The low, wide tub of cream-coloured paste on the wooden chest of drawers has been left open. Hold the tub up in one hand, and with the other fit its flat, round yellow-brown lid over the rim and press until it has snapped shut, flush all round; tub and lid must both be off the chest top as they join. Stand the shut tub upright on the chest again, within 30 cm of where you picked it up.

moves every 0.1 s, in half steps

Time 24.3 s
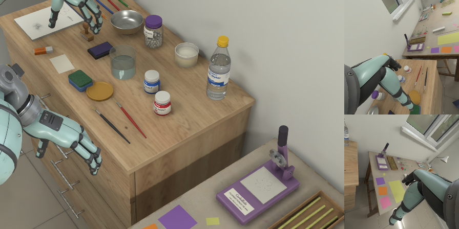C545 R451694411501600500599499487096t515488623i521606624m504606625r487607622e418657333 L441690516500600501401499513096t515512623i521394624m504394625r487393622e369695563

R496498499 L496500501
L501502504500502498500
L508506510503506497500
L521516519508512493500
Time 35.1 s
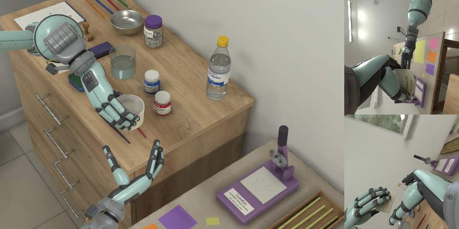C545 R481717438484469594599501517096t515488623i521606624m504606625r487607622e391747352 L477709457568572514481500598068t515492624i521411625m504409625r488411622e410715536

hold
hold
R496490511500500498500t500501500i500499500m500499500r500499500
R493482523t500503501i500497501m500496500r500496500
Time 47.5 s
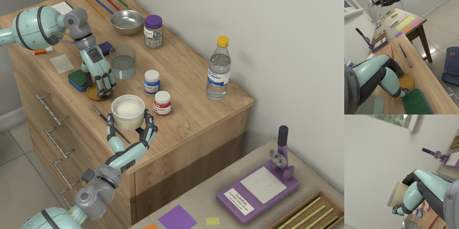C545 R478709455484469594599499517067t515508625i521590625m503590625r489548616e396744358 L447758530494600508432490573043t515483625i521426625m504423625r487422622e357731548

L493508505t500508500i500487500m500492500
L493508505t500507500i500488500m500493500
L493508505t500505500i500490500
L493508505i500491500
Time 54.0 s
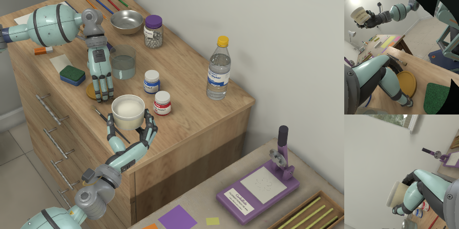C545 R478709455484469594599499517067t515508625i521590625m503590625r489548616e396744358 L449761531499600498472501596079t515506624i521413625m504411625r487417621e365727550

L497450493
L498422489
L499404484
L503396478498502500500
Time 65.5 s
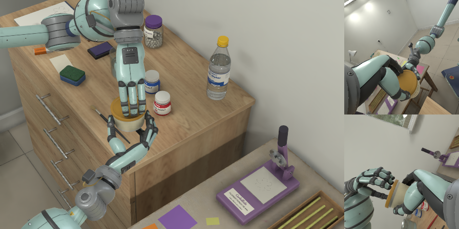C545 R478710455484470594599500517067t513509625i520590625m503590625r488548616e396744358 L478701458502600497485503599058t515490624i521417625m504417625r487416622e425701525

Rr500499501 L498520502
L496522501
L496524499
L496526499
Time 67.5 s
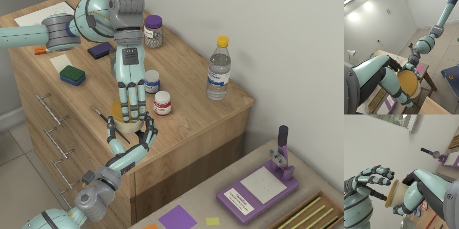C545 R478711455484470594599500517067t514509625i521590625m503590625r488547617e396744358 L478701457501600498485502599096t515510624i521398625m504397625r487398622e426701525

hold
hold
L496498499502500500500
L497500497
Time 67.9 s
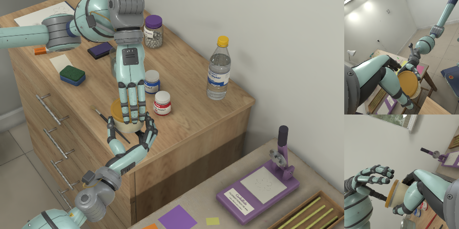C545 R478711455484470594599500517067t514509625i521590625m503590625r488547617e396744358 L478701457501600498485502599096t515512623i521395624m504395625r487394622e426700525

L497504497
L497516497
L496528499
L496532501
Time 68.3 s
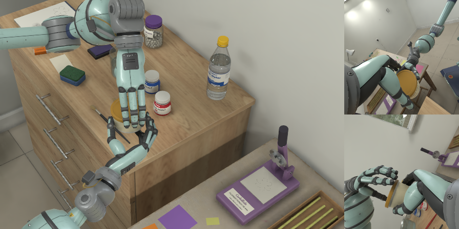C545 R478711455484470594599500517067t514509625i521590625m503590625r488547617e396744358 L478705456501600499485501599096t515512623i521395624m504395625r487394622e425702525

L498526502
L498514500
hold
hold
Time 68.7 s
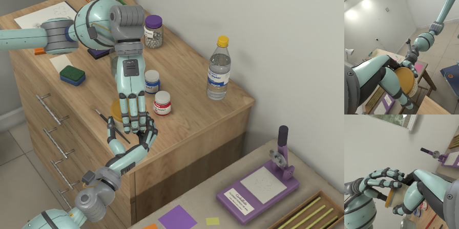C545 R478711455484470594599500517067t514509625i521590625m503590625r488547617e396744358 L478708456501600499485501599096t515512623i521395624m504395625r487394622e424704525

hold
Lt500492502i500503501m500503500r500502500
Lt500490501i500505501m500504500r500504500
Lm500504500r500504500
Lt500495500i500505500m500505500r500504500
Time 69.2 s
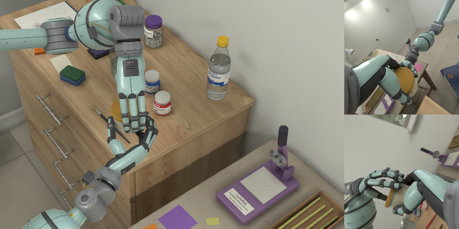C545 R478711455484470594599500517067t514509625i521590625m503590625r488547617e396744358 L478708456501600499485501599088t515502624i521400626m504399625r487398622e424704525

Lt500495500i500504500m500505500r500504500
Lt500494500i500504500m500505500r500504500
Lt500499500i500504500m500505500r500504500
Li500499500m500505500r500504500
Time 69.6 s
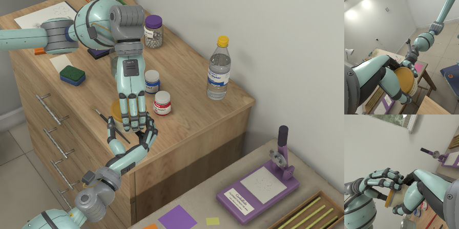C545 R478711455484470594599500517067t515509625i521590625m503590625r488547617e396744358 L478708456501600499485501599081t515500624i521405625m504405625r487404622e424704525

Lm500505500r500504500
Lm500505500r500504500
Lm500505500r500504500
Lt500495501i500502501m500501500r500504500
Lt500482501i500509501m500503500
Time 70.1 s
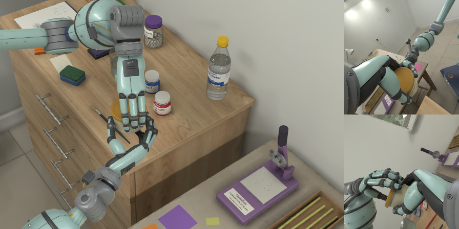C545 R478711455484470594599500517067t514509625i521590625m503590625r488547617e396744358 L478708456501600499485501599079t516500624i521403626m504409625r487410622e424704525

Lt501470499i499515501m500507499
Lt501467497i499517501m500510499
Li499515501
Li499516501m501512499r500501500
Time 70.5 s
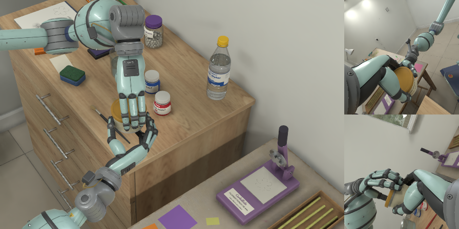C545 R478711455484470594599500517067t515509625i521590625m503590625r488547617e396744358 L478708457501600499485501599073t516496624i521406626m503409625r487411622e424704525

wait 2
Rt502526496i500484500m500490499 L496496501
Rt500502500i500498500m500499500 L496494501
Rt500499500i500501500m500501500r500501500
L498496500
Rt499500500i500501500m500501500r500502500
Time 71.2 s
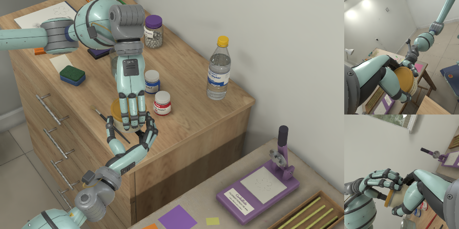C545 R478711455484470594599500517071t516506625i521593625m503592625r488548617e396744358 L478708457501600499485501599073t516496624i521406626m504409625r487411622e424704525

Rm500501500r500502500
Rt499497499i500504500m500504500r499505500
Rt500493499i500508500m500508500r499511502 L496494501
Rt500489499m500510500r499522504 L497486503
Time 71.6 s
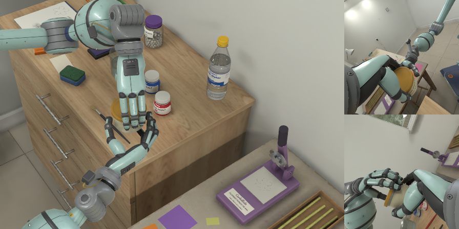C545 R478711455484470594599500517083t515501624i521599625m503598625r487557619e396744358 L478708457501600499485501599073t516496624i521406626m504409625r487411622e424704525

Rt500489500i500509499m500510500r500526504 L498472510
Rt500491500r501527502 L502456521500498500500t499470497r500501500
Rt500492499i500503499r501520501 L507444534500492500500r500505500
Rm501501500r500519500 L511448553500484500500
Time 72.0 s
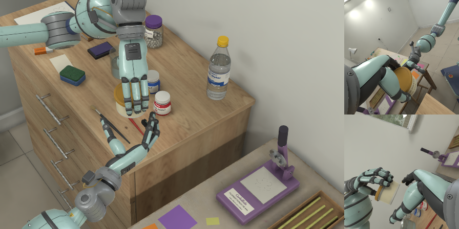C545 R478711455484470594599500517096t515489623i521606624m503606625r488589622e396744358 L480699462501600499481501598072t515495624i521407626m503409625r487411622e425700526

R497496497r500516500 L516460571498476500500
R497498493r500514499 L521484584498470500500
R499502485r500509499 L525504593500464500500
R502506472 L527518596500462500500
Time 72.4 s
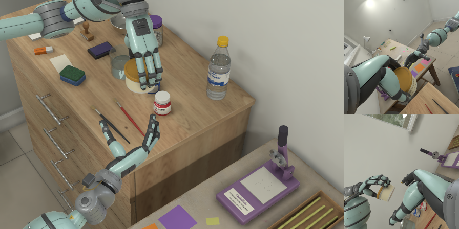C545 R479712453484470594599500517096t515487623i521606624m504606625r487605622e395745357 L485697480501600499459502591072t515495624i521407626m503409625r487412622e420697534

R504510462r500502500 L525524593500462500500
R502510460 L525528595500462500500
R502508464 L525526595500462498500
R500504471 L525526595500462500500
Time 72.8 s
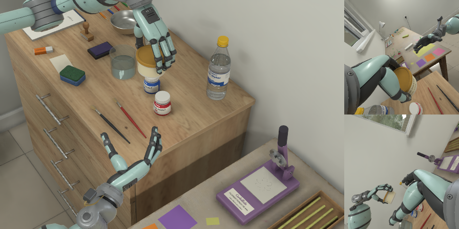C545 R480714445484470594599500517096t515487623i521606624m504606625r487607622e393746354 L491703500501600499436502576072t515495624i521407626m503409625r487412622e411697543

R500504482 L525526595500462500500
L526526598500460500500
L525526593500462498500
L525526595500462498500
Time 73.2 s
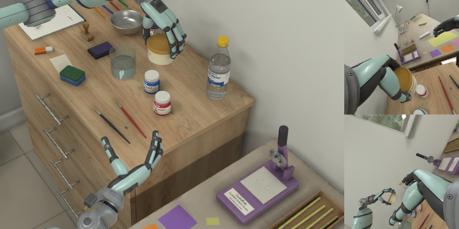C545 R480715443484470594599500517096t515487623i521606624m504606625r487607622e392746353 L497709521502600499417502555072t515495624i521407626m503409625r487412622e405697548

L525526595500462500500
R496496499 L523528593500462500500
L525528593500462500500e514494491
L525526595500462498500e523496487
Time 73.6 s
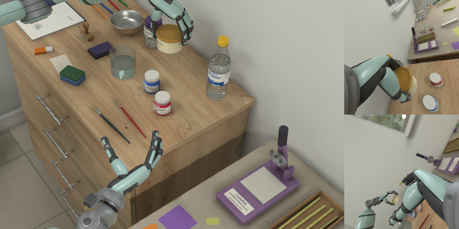C545 R480715443484470594599500517096t515487623i521606624m504606625r487607622e392746353 L503715541501600499405501530072t515495624i521407626m503409625r487412622e402696550

L523526593500462498500e529502480
L521534584500466500500e536506473
L518542571500470500500e536506473
L514556552500480498500
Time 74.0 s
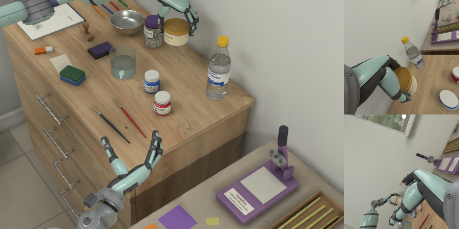C545 R480715443484470594599500517096t515487623i521606624m504606625r487607622e392746353 L508723559501600500400501507072t515495624i521407626m503409625r487412622e404696549

L507568536500488498500
L501582523500494500500
L499586514
L498580508
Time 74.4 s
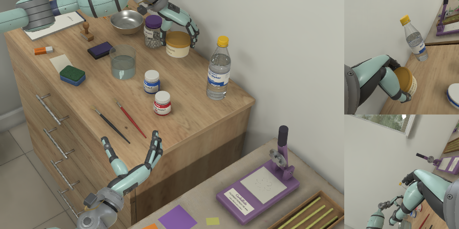C545 R480715443484470594599500517096t515487623i521606624m504606625r487607622e392746353 L510741564501600500400501503072t515495624i521407626m503409625r487412622e404701547

L497568505
L495548503
L493528503500498498500
L494512501t501471498i498516501r501504500
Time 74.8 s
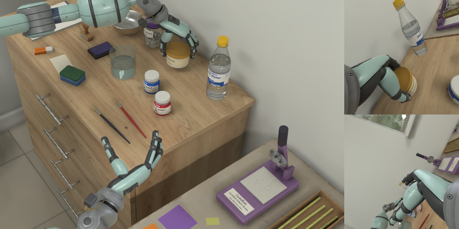C545 R480715443484470594599500517096t515487623i521606624m504606625r487607622e392746353 L510750565502600500400502503072t515495624i521407626m503409625r487412622e404705545

hold
hold
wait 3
L495496497
hold
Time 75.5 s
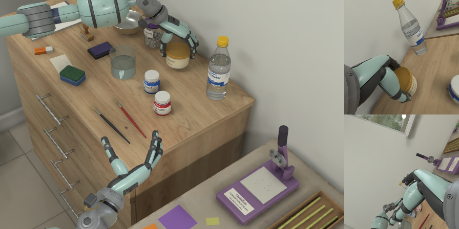C545 R480715443484470594599500517096t515487623i521606624m504606625r487607622e392746353 L510750564502600500400502503072t515495624i521407626m503410625r487412622e404706545

hold
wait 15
L494500501
L494506501
L494508499
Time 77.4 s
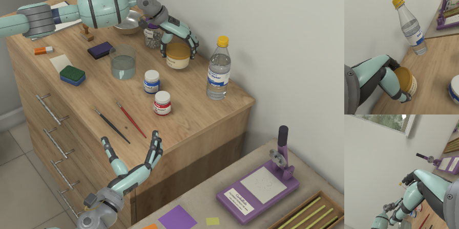C545 R480715443484470594599500517096t515487623i521606624m504606625r487607622e392746353 L510751564502600500400502503072t515495624i521407626m503410625r487412622e405706545

L494508499
L494508499
L492508498
L492508498
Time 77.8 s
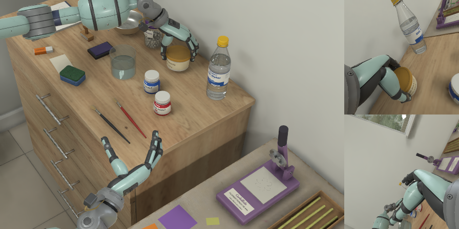C545 R480715443484470594599500517096t515487623i521606624m504606625r487607622e392746353 L510753564502600500400502503072t515495624i521407626m503410625r487412622e405707545

L494508501
L494508501
L494506499
L493508496
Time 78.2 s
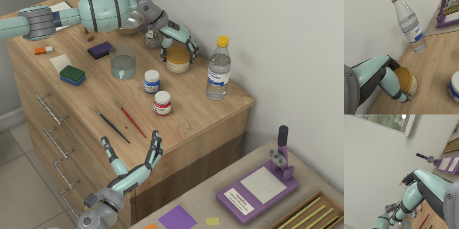C545 R480715443484470594599500517096t515487623i521606624m504606625r487607622e392746353 L510755564502600500400502503072t515495624i521407626m503410625r487412622e405707544

L492510498
L494496501
hold
R498498502
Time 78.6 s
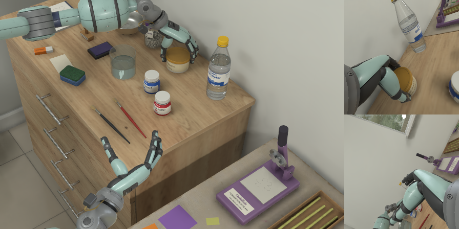C545 R480715443484470594599500517096t515487623i521606624m504606625r487607622e392746353 L510755565502600500400502503072t515495624i521407626m503410625r487412622e405707544

hold
R494496499
L492498498
hold
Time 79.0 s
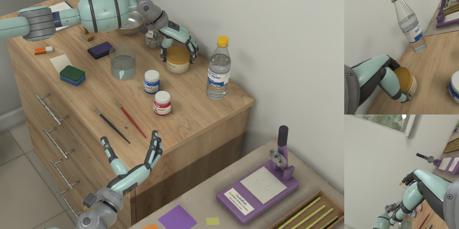C545 R480715443484470594599500517096t515487623i521606624m504606625r487607622e392746353 L510755564502600500400502503072t515495624i521407626m503410625r487412622e405707544

hold
hold
Lt500476499i499512501m502509499
L492500498t500491500i500505501m501504500r500501500
Lt500501500i500500501m499500500r500499500
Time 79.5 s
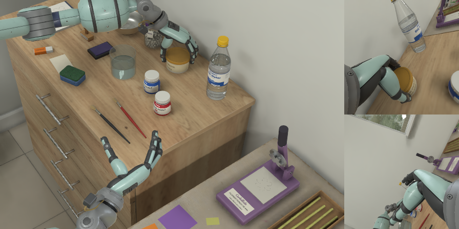C545 R480715443484470594599500517096t515487623i521606624m504606625r487607622e392746353 L510755564502600500400502503074t515497624i522406626m504409625r487412622e405707544

L494500499i500499500m500499500
Li499500500m500499500r500499500
Lt500499500i499500500m500499500r500498500
Lt500501500i499498500m500497500r500497500
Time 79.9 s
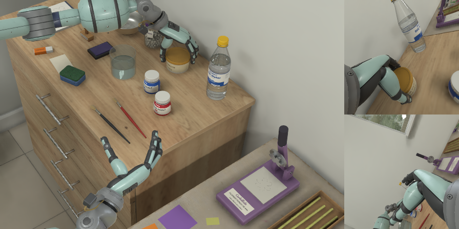C545 R480715443484470594599500517096t515487623i521606624m504606625r487607622e392746353 L510756564502600500400502503078t515499624i521404626m503408625r487410622e405708544

Lt500507500i500494500m500493500r500492500
Lt500511500i500493499m501491500r500489500
Lt500513498i500493498m501489500r500487500
L492492500t500507499i500496499r500490500
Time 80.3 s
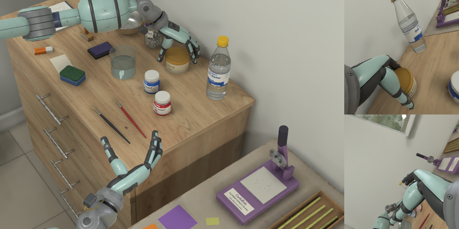C545 R480715443484470594599500517096t515487623i521606624m504606625r487607622e392746353 L510756564502600500400502503096t515512623i521397625m504396626r487397622e405707544

L492482500i500495498
L494466499i500497499
L493452496m500499500
L491438492500500500500i500501501
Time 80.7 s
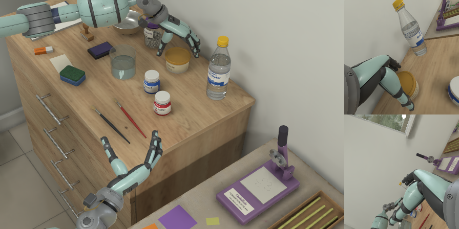C545 R480715443484470594599500517096t515487623i521606624m504606625r487607622e392746353 L510748564502600500400502503096t515512623i521393624m504394625r487393622e404705545

L489426485
L487418477
L486416470
L486424468
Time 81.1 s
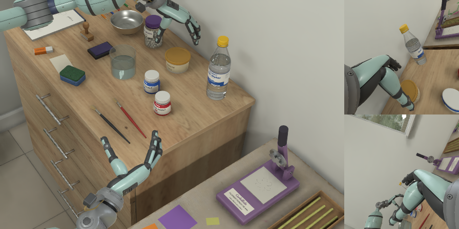C545 R480715443484470594599500517096t515487623i521606624m504606625r487607622e392746353 L509731558502600500400502503096t515513623i521394624m504394625r487393622e403701548

L485440474
L488456481
L492472488
L493488494
